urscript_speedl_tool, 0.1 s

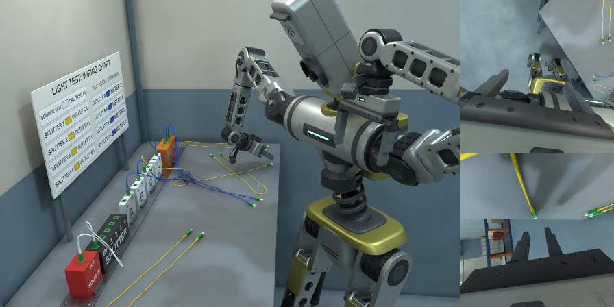R 133 675 1569, 70 58 41, -51 1 86, 30. L 258 339 809, -10 100 0, -50 -5 86, 110. Base. Camera 726, -1 39 92, 100 3 0

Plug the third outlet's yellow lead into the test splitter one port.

speedl(in_tool([0.006, 0.000, 0.008, 0.00, 0.00, 0.00]), a=5) # right
rq_move(185) # right
speedl(in_tool([0.000, 0.000, 0.000, 0.00, 0.00, 0.00]), a=5) # left
rq_move(0) # left
set_base([0.000, 0.000, 0.00])
